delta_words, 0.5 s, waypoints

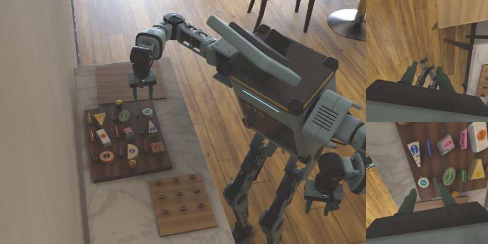R -156 1293 1551, -1 100 0, -97 -1 -24, 54. L 450 1259 939, 0 100 0, -99 0 16, 48. Base. Camera 1441, 1 68 73, 100 -1 0

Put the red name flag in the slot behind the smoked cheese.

R left 15 up 25 away 145 tipaway 1 open 5 L right 0 tipaway 0 B500500500
